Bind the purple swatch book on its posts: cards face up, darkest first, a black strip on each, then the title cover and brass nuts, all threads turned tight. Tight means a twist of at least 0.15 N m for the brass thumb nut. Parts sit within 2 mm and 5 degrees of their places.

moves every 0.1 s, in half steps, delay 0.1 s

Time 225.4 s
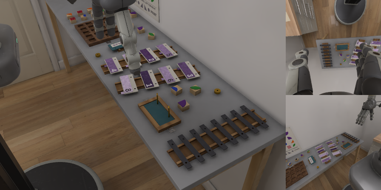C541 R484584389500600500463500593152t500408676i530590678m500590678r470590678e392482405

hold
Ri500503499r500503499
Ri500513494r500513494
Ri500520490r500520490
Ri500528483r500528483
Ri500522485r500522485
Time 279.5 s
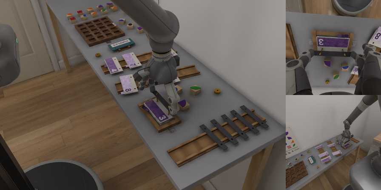C541 R508664429499600502451498587114t500428676i530597676m500566679r470595676e449523396

hold
hold
R500516500
R500532500
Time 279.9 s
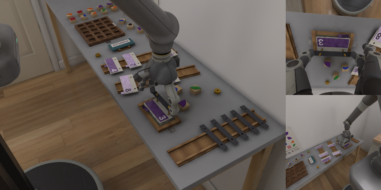C541 R508665429499600502451498587114t500428676i530597676m500566679r470595676e449524397

R500536500
R500528500
R500516500
hold
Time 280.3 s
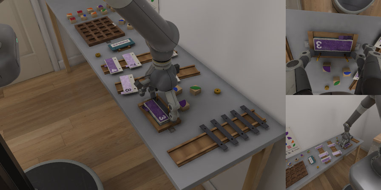C541 R508671429499600502451498587114t500428676i530597676m500566679r470595676e452528397

hold
Rt500507501m500489501
Rt500500501m500500501
Rt500498500m500501500
Rt500497500m500502500
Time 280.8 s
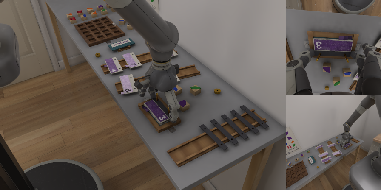C541 R508671429499600501451498587117t500427676i530597676m500568679r470595676e452528398

Rt500496501m500503500
Rt500493501i500508496m500509500r500508496
Rt500493500i500516491m500509499r500518490
Rt500493499i500520487r500520488
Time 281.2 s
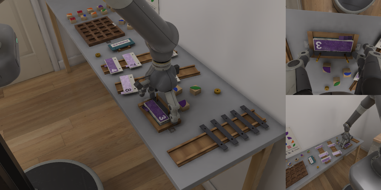C541 R508672429499600502451498587132t500420677i530608670m500576679r470606670e452528397

R500486500t500494499i500516488r500518488
R500464500t500494499i500510492r500513490
R497440505t500499500i500508493r500509493
R491420511500502500500t500504500i500508493
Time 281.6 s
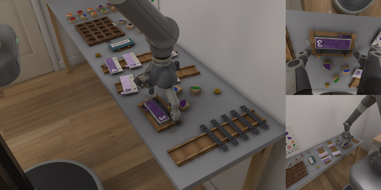C541 R508664430499600502451498587140t500414676i530618663m500578678r470621660e449523397

R477428533i500505496r500503497
R460458562500504500500i500505496
R447488585500504500500i500505496r500501499
R441500591500504500500
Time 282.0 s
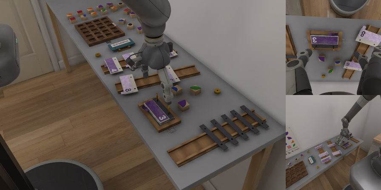C541 R501654442500600502454498589135t500419676i530623659m500578678r470624657e443513404

R440502590500504500500
R442502589501504498500
R442502589501504498500
R442502589502504501500e495492550
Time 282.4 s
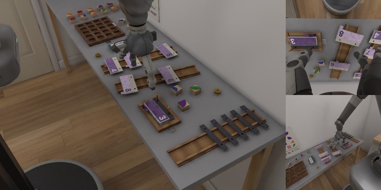C541 R488654462501600502457499590135t500420676i530624657m500578678r470625657e442509417

R441502588502504501500e496496551
R443502587501506498500e492494558
R441502591
R441502591500504500500
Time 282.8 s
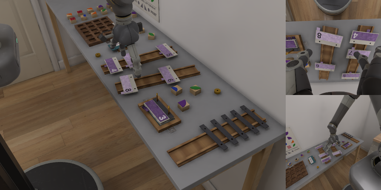C541 R474655485502600502461499592135t500420676i530624657m500578678r470625657e440508430

R443504587500504500500
R444510586501504498500
R448524579503504499500
R459544564503504499500
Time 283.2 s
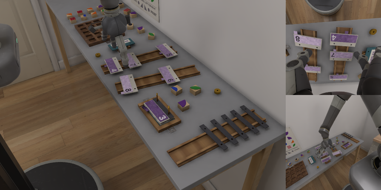C541 R463658501502600502464499593135t500420676i530624657m500578678r470625657e438509445

R475552541
R487546518
R495528504500500500500
R499512497
